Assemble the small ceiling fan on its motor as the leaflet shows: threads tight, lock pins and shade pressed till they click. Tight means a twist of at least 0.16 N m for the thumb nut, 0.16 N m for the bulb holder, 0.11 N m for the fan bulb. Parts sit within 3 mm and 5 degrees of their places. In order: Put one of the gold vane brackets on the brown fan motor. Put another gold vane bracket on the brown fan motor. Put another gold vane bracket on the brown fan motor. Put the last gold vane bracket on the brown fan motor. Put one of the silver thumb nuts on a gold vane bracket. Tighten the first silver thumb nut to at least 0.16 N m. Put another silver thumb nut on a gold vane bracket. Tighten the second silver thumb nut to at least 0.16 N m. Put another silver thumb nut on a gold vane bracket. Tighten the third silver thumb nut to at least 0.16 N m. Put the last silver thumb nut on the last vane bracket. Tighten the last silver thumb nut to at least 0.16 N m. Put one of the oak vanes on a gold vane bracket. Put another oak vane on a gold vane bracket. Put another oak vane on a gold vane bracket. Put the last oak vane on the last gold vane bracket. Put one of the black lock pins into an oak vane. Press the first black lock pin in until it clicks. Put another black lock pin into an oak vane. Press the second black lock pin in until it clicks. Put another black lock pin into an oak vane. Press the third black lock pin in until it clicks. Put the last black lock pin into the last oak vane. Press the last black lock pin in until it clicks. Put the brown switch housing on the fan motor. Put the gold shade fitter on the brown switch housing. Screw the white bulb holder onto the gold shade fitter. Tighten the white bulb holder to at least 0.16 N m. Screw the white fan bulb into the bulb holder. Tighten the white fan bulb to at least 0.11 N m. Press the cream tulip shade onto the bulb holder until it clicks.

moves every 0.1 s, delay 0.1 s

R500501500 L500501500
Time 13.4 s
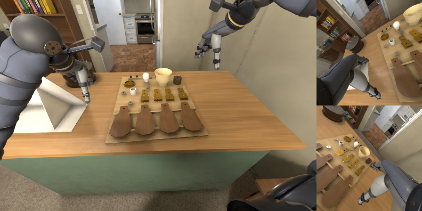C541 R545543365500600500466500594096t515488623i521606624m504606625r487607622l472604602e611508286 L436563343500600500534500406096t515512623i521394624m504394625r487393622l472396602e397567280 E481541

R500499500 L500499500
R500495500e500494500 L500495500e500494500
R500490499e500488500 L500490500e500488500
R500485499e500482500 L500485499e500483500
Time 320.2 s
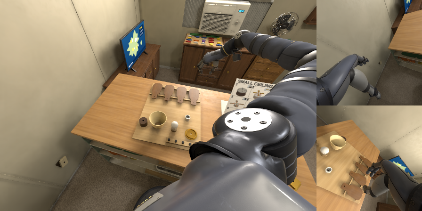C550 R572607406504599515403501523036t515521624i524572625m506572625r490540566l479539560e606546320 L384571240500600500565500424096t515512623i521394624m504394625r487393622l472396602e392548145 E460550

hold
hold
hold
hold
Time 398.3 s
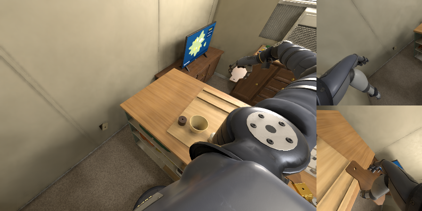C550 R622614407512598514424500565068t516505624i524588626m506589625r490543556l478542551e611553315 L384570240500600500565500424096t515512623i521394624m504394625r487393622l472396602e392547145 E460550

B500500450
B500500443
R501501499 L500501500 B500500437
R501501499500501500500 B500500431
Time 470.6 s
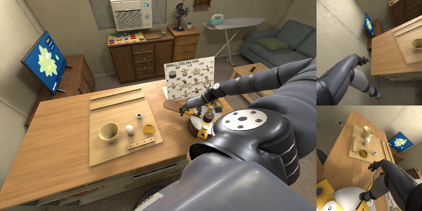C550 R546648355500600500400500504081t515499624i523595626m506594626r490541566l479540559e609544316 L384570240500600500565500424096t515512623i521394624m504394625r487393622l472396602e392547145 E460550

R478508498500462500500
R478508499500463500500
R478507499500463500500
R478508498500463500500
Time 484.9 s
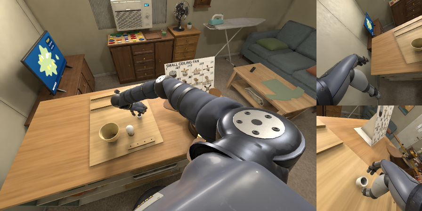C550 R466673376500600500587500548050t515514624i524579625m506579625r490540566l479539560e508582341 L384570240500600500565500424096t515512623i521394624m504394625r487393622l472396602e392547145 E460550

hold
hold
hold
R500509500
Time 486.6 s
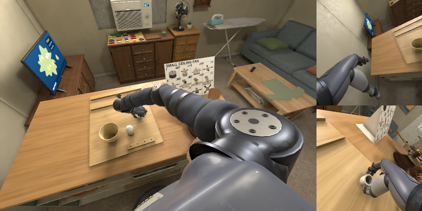C550 R466681376500600500587500549036t515521624i524572625m506572625r490540566l479539560e504588336 L384570240500600500565500424096t515512623i521394624m504394625r487393622l472396602e392547145 E460550

Rt500504500i500495500m500496500
Rt500499500i499500500m500495500
R500502500t500503499i500498499m500499499
Rt501511498i499495499m500497499r500500498l500500498
Rt501515497i500494498m500497498r500500497l501500497
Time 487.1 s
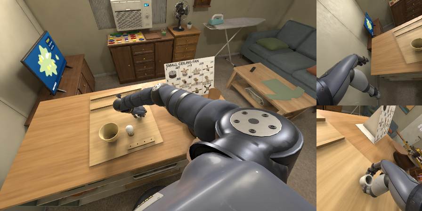C550 R466681376500600500587500549032t515521624i524568625m506568625r490540566l479539560e504588336 L384570240500600500565500424096t515512623i521394624m504394625r487393622l472396602e392547145 E460550

Rt501513498i499494499m500496499
Ri499493499m500495499r500500497l501501497
Rr500500497
Rl500500498
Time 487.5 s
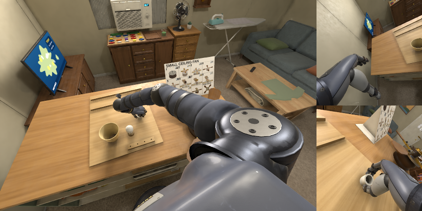C550 R466681376500600500587500549030t515523624i524568626m506568625r490540562l479540556e504588336 L384570240500600500565500424096t515512623i521394624m504394625r487393622l472396602e392547145 E460550

Rm500495498r500500497l500500498
R501499500
R505487499t501513497i499493498r500501497l500501498
R511473499500501500500
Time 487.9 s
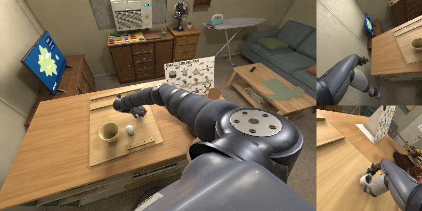C550 R467680376500600500587500549030t515523624i524568626m506568625r490540559l479540553e505588337 L384570240500600500565500424096t515512623i521394624m504394625r487393622l472396602e392547145 E460550

R525465497500502500500t501514497m500494498l500501498
R541465494499504500500t501516496i499492498r500501499
R550468492499505500500t501517496i499491498m500493498l500501499
R553471491499505500500r499501499
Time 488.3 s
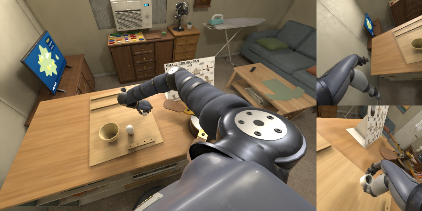C550 R480665374500600500589500545029t515524624i524568626m506568625r490542557l478541551e520577347 L384570240500600500565500424096t515512623i521394624m504394625r487393622l472396602e392547145 E460550

R554474491499504499500r499501499
R554476491500505499500
R555478490500505500500
R556479490499505500500
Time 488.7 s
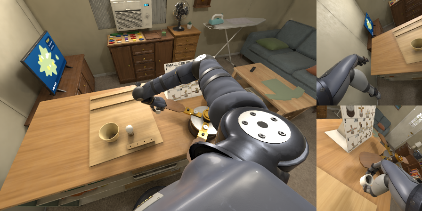C550 R503654370500600501592500539029t515524624i524568626m506568625r490542556l478542551e544568352 L384570240500600500565500424096t515512623i521394624m504394625r487393622l472396602e392547145 E460550

R557481490499505499500
R557482492499505499500
R556481496500506500500
R555481501500506500500
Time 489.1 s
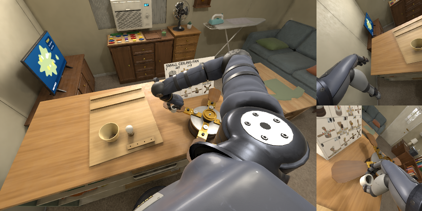C550 R527645367500600500595500532029t515524624i524568626m506568625r490542556l478542551e568561348 L384570240500600500565500424096t515512623i521394624m504394625r487393622l472396602e392547145 E460550

R556483504500505499500
R557485506500505499500
R557487500500505500500
R556490492500505500500
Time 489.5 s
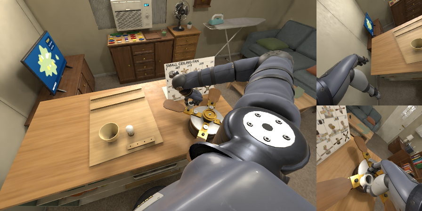C550 R552637368500600500597500524029t515524624i524568626m506568625r490542556l478542551e591556337 L384570240500600500565500424096t515512623i521394624m504394625r487393622l472396602e392547145 E460550

R555495482500505499500
R550500476500504499500e533496457
R535507479500503500500e522498468
R520513486500502500500e509500483
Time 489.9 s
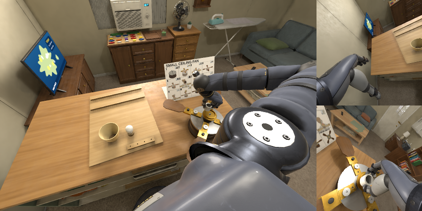C550 R574635361500600500598500518029t515524624i524568626m506568625r490542556l478542551e608553319 L384569240500600500565500424096t515512623i521394624m504394625r487393622l472396602e391547145 E460550

R509512494t503517496
R504508498
R502504499
hold
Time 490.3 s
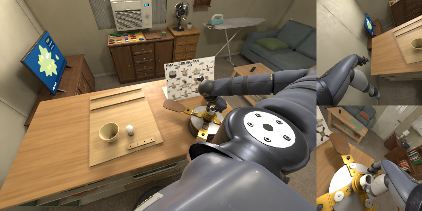C550 R578640358500600500599500517029t516524624i524568626m506568625r490542556l478542551e611553314 L384570240500600500565500424096t515512623i521394624m504394625r487393622l472396602e392547145 E460550

hold
hold
R500501500
hold
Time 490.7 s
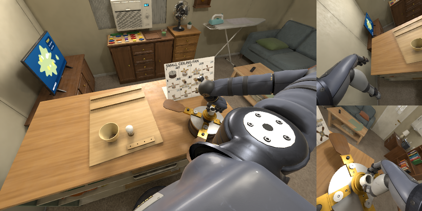C550 R578640358500600500599500517029t516524624i524568626m506568625r490542556l478542551e611553315 L384570240500600500565500424096t515512623i521394624m504394625r487393622l472396602e392547145 E460550

hold
hold
R500504499
R500507500
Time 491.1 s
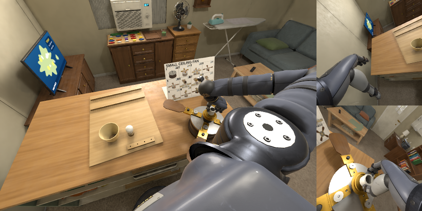C550 R579640358500600500599500517029t516524624i524568626m506568625r490542556l478542551e611553314 L384570240500600500565500424096t515512623i521394624m504394625r487393622l472396602e392547145 E460550

R499508500
R499507500t501517496
R500505500
hold
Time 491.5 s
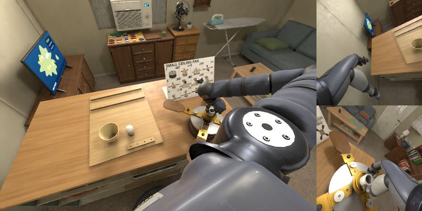C550 R578643357500600500599500517029t516524624i524568626m506568625r490542556l478542551e610553316 L384570240500600500565500424096t515512623i521394624m504394625r487393622l472396602e392547145 E460550

R500501500
hold
hold
R500503500
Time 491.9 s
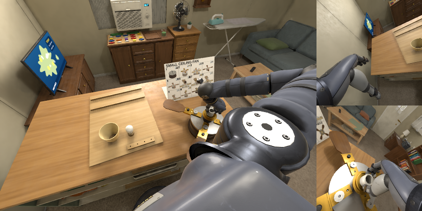C550 R578643358500600500599500517029t516524624i524568626m506568625r490542556l478542551e610553316 L384570240500600500565500424096t515512623i521394624m504394625r487393622l472396602e392547145 E460550

R500504500500504500500
R500503500500520500500
R500503500500538500500
R500503501499546500500
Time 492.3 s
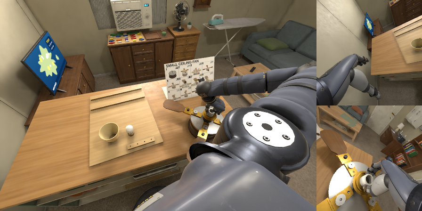C550 R578644358500600500600500496029t515524624i524568626m506568625r490542556l478542551e608554319 L384570240500600500565500424096t515512623i521394624m504394625r487393622l472396602e392547145 E460550

R500502501499547500500
R500502500500548500500
R500502500500548501500
R501502500500548501500
